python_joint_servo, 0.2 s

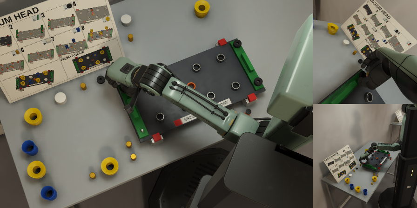R joints -85 -5 105 -9 -63 14, 133 464 931, 1 0 -100, 31 95 0, 33, tips 20 30 149, 31 82 150, 8 82 149, -13 48 80. Torso joints 837. Base. Camera -296 164 2245, 30 13 -94, 41 -91 1
arm.servo_j([-1.479, -0.091, 1.824, -0.156, -1.105, 0.243])
arm.gripper.move(0.033)
arm.move_thumb(0.020, 0.030, 0.149)
arm.move_index(0.031, 0.082, 0.150)
arm.move_middle(0.008, 0.082, 0.149)
arm.move_ring(-0.013, 0.048, 0.080)
torso.move(0.837)
base.move(0.000, 0.000, 0.000)

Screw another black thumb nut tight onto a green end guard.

arm.servo_j([-1.463, -0.092, 1.815, -0.121, -1.092, 0.198])
arm.gripper.move(0.034)
arm.move_thumb(0.019, 0.030, 0.149)
arm.move_ring(-0.013, 0.048, 0.079)
